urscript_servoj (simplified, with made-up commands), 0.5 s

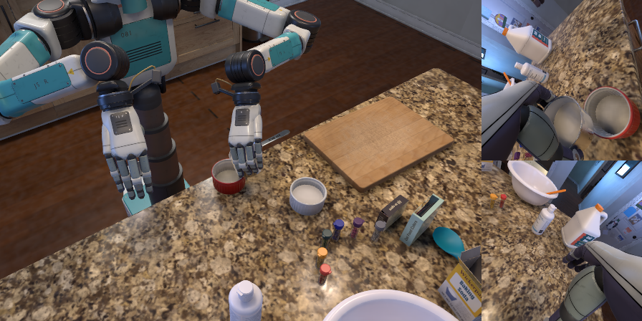R joints 86 52 -68 118 58 -99 74, 521 -200 201, -1 1 -100, 96 -27 -1, 93, tips 15 -10 122, 21 103 119, 4 105 123, -13 106 120, -28 101 98. L joints 75 39 -72 112 55 -71 17, 537 52 102, 19 18 -97, -65 76 1, 70, tips 16 -5 123, 21 -95 122, 4 -85 123, -12 -82 120, -28 -83 106. Torso joints 433. Camera 1078 -328 774, -58 39 -71, 56 83 -1
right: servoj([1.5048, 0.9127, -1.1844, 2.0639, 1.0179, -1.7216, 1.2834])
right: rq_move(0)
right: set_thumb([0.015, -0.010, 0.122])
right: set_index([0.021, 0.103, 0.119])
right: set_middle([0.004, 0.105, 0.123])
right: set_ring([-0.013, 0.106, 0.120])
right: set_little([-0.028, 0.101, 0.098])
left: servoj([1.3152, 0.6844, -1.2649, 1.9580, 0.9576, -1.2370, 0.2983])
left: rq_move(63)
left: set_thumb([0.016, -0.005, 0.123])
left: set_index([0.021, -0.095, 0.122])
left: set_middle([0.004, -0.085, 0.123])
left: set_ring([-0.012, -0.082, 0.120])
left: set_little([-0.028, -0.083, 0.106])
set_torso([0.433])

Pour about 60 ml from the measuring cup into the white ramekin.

right: servoj([1.5047, 0.9133, -1.1843, 2.0650, 1.0175, -1.7212, 1.2839])
right: set_middle([0.004, 0.104, 0.123])
left: servoj([1.3114, 0.6722, -1.2678, 1.9892, 0.9414, -1.2609, 0.3349])
left: rq_move(106)
left: set_thumb([0.017, -0.043, 0.114])
left: set_index([0.020, -0.076, 0.124])
left: set_middle([0.004, -0.070, 0.121])
